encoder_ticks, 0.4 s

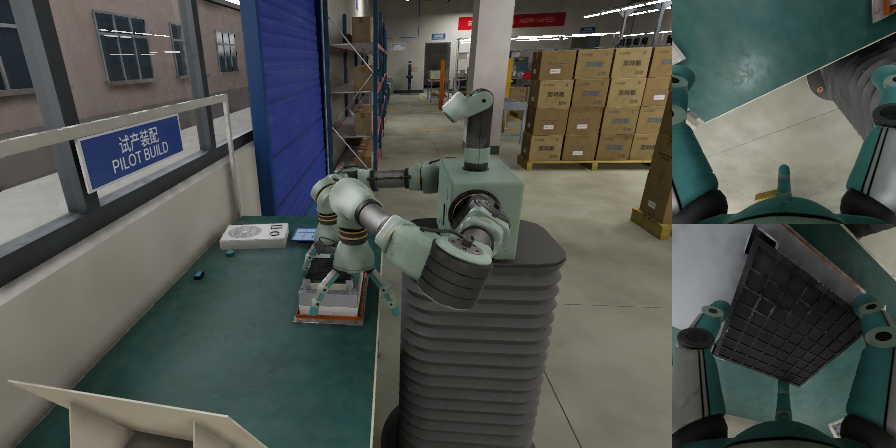R joints 84 15 -81 106 -135 121 137, 433 -7 949, 0 1 -100, -2 100 1, 142, tips 0 -72 149, 74 42 144, -73 41 145. L joints 122 74 -104 132 -113 120 -70, 327 345 1047, -1 0 -100, 6 -100 0, 142, tips 0 99 136, 86 -50 135, -86 -49 136. Torso joints 357. Base. Camera 254 1142 1545, 13 -92 -36, -99 -12 -3
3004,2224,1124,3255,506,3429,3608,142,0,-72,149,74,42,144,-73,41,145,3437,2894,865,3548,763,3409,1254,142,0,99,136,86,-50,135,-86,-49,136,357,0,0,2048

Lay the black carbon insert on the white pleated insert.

2994,2225,1119,3255,499,3421,3611,130,0,-68,149,62,39,148,-60,38,149,3437,2894,864,3548,763,3409,1254,142,0,99,135,86,-50,135,-86,-49,136,357,0,0,2048
